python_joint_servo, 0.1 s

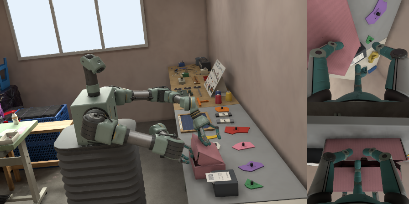R joints 70 7 -102 113 69 -120 89, 471 40 71, 63 1 -77, 38 87 32, 29, tips 0 -23 147, 20 11 147, -19 11 147. L joints 76 31 -81 97 86 -69 -83, 602 36 164, 39 -44 -81, 92 25 30, 80, tips 0 48 147, 42 -24 146, -41 -24 146. Torso joints 399. Base. Camera 362 -1460 934, -3 95 -32, 99 -1 -11
right.servo_j([1.221, 0.127, -1.784, 1.972, 1.209, -2.096, 1.549])
right.gripper.move(0.029)
right.move_thumb(0.000, -0.023, 0.147)
right.move_index(0.020, 0.011, 0.147)
right.move_middle(-0.019, 0.011, 0.147)
left.servo_j([1.331, 0.538, -1.419, 1.685, 1.505, -1.196, -1.456])
left.gripper.move(0.080)
left.move_thumb(0.000, 0.048, 0.147)
left.move_index(0.042, -0.024, 0.146)
left.move_middle(-0.041, -0.024, 0.146)
torso.move(0.399)
base.move(0.000, 0.000, 0.000)

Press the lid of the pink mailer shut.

right.servo_j([1.220, 0.126, -1.783, 1.970, 1.212, -2.092, 1.545])
right.gripper.move(0.028)
right.move_middle(-0.017, 0.010, 0.146)
left.servo_j([1.298, 0.547, -1.427, 1.717, 1.461, -1.181, -1.434])
left.move_thumb(0.000, 0.048, 0.146)
left.move_index(0.042, -0.025, 0.146)
left.move_middle(-0.042, -0.024, 0.146)
